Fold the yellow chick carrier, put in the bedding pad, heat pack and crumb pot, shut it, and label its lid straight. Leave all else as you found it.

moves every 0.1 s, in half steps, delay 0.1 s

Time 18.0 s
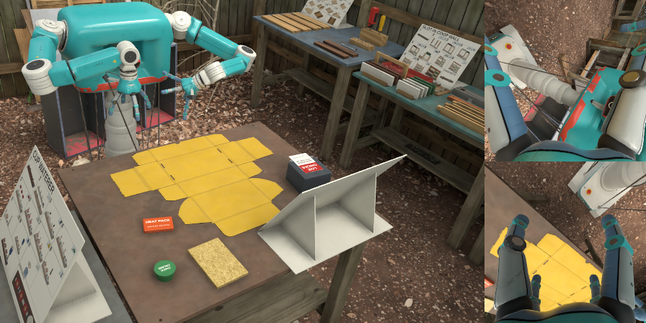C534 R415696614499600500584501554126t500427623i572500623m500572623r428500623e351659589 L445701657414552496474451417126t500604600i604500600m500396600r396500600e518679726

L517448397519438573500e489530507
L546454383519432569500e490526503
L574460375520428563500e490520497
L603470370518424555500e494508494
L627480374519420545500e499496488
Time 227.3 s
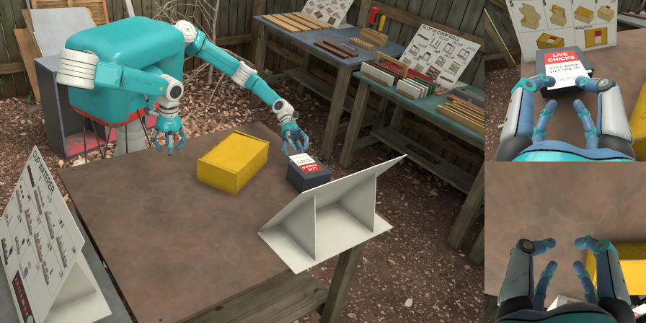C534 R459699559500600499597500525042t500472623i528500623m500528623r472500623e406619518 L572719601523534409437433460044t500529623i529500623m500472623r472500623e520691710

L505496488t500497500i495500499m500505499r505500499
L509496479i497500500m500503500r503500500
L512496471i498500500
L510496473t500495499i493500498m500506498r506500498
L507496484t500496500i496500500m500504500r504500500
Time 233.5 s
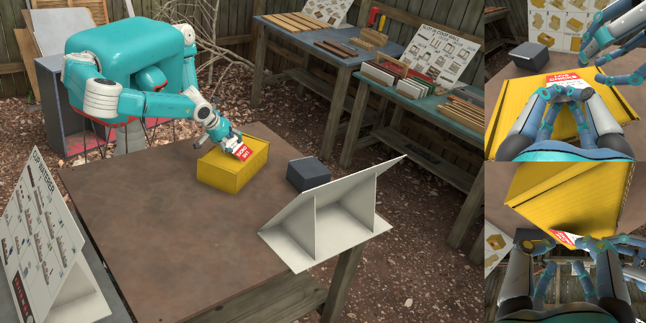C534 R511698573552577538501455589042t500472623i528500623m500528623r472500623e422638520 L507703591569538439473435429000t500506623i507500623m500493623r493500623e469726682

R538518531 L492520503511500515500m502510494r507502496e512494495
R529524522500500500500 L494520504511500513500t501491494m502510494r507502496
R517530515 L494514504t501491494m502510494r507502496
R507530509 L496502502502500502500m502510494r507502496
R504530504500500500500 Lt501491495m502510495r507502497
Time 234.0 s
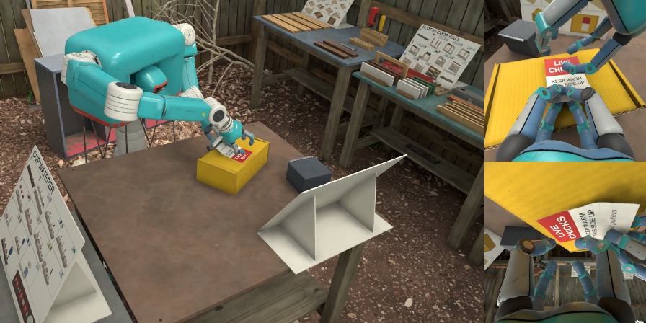C534 R521704581551577538501455589042t500472623i528500623m500528623r472500623e432643527 L505709592564551443480439423000t500506623i507500623m500493622r493500622e469725681

R500526502 Lt501491495m502510495r507502497
R498514500e504506502 Lt501491495m502510495r507502497
Re502496502 Lt501491495m502511494r507502496
Lt501491495m502511494r507502496
Rt500497501 Lt501491495m502511494r507502496
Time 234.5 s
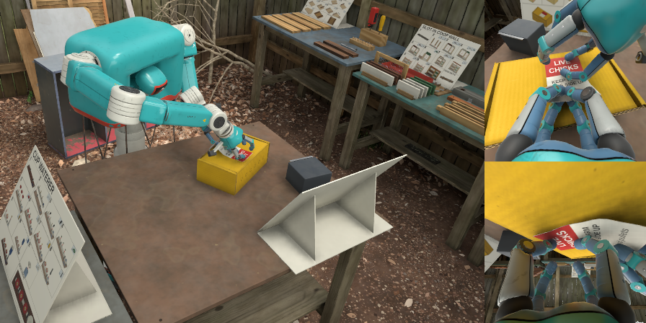C534 R521709581552577538501455589040t500474622i527500623m500528623r472500623e434646528 L505709592564551443480439423000t500506623i507500623m500493623r493500623e469725681

Ri502500501 Lt501492496i491500495m502509495r506502497
Lt500497498i496500498m501503498r502501499
Rt500496501i503500501 Lt500501500i501500500m500499500r499500500
Lt500502500i502500500m500498500r498500500
Lt500503500i503500500m500497500r497500500
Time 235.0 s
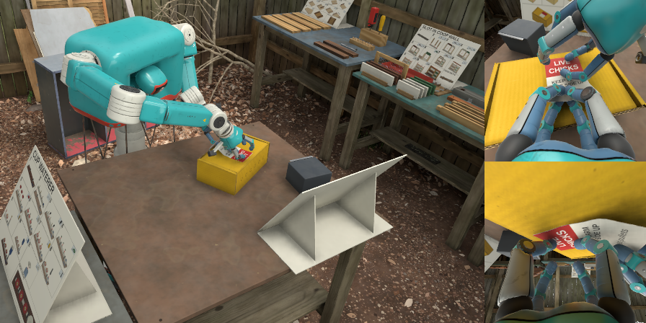C534 R521709581552577538501455589040t500474622i527500623m500528623r472500623e434646528 L505709592564551443480439423002t500507623i508500623m500492623r492500623e469725681

Rt500495502 Lt500504500i504500500m500495500r496500500
Ri503500501 Lt500511500i509500500m500489500r490500500
Rt500494502i504500501 Lt500509500m500488500r492500500
Lm500489500
Lm500492500
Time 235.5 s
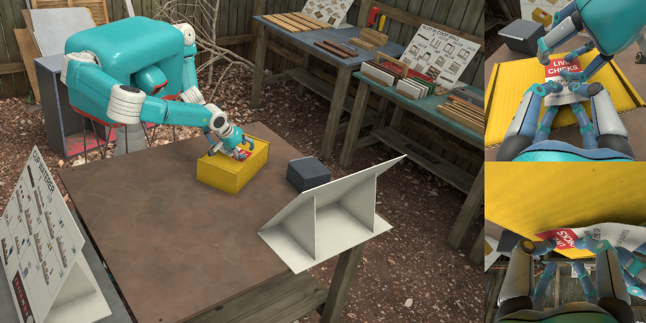C534 R521709581552577538501455589041t500474623i527500623m500528623r472500623e434646528 L505709592564551443480439423017t500516623i514500623m500485623r485500623e469725681

Rt500493502 Li502500500
Lr499500501
Lm500496501
hold
Rt500492502 L498496504i501500500
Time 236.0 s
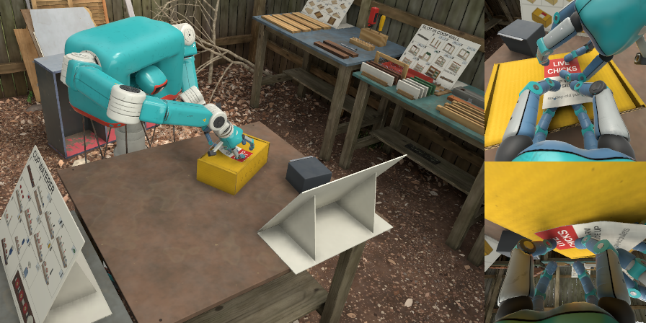C534 R521709581552577538501455589041t500474623i528500623m500528623r472500623e434646528 L505709592564551443480439423027t500519623i519500623m500479622r481500623e469725681

Ri502500500 L483488511m500497501e508500505
L465478520500500498500t500501500i501500500r499500500e504502506
Rt500491502 L460474527498500496500i501500500m500502500e491506509
Ri501500500 L466472532496500496500t500504500i504500500m500501500r496500499e473512512
R498492498 L487472545494500496500e458516523
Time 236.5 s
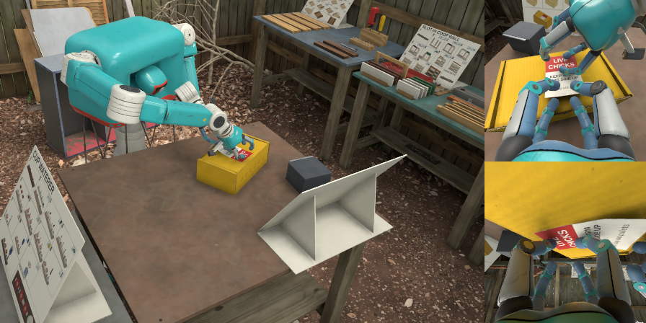C534 R521709581552577538501455589041t500473623i529500623m500528623r472500623e434646528 L499706596565550443479439423030t500520623i520500623m500476623r480500624e469726682

R498478500t500491502 L508472557494500494500t500503500m500499500e450520535
R488470505i499500500 L520474563493500491500t500504500i504500500m500497500r496500500e447520543
R473470514t500502500 L520474563491500489500e449518541
R465488518t500506499 L513482543e466510528
R467510518t500506499 L505492516e487502509
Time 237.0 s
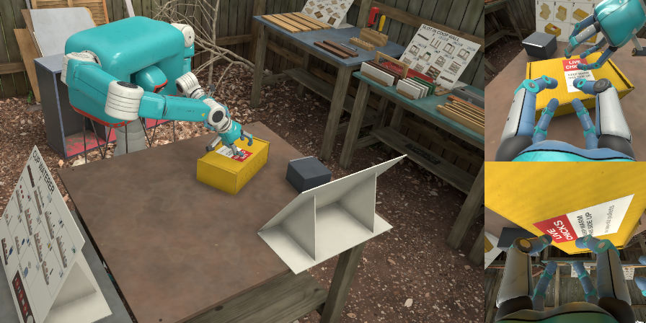C534 R519705582551577538501455589050t500465625i529500623m500528623r472500623e432642527 L500699609568543440476436427036t500525623i524500623m500476623r476500623e456730691

R479526511t500504499 Lm500499500
R492532505
R498520502
hold
R498490500
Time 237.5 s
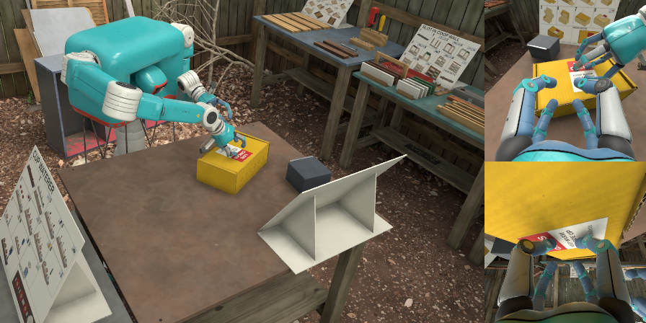C534 R514709585552577538501455589041t500474623i529500623m500528623r472500623e431642526 L501698613568541440475435428039t500526623i526500623m500474623r474500623e454731692

R498474502
R487464509
R473470514
R467490518
R469510516
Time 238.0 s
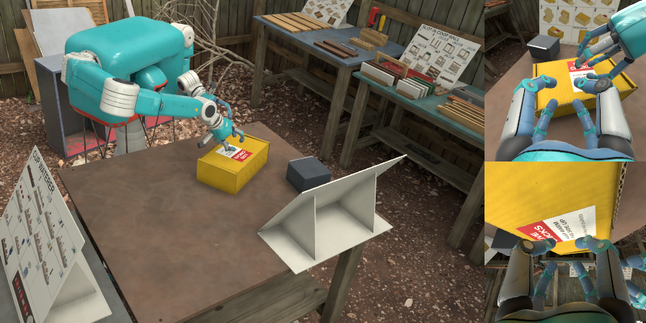C534 R511704586552577538501455589042t500472623i528500623m500528623r472500623e430639525 L501698613568541440475435428039t500526623i526500623m500474623r474500623e454731692

R479526513
R492534505e504514500
R498524502e506510502
hold
hold
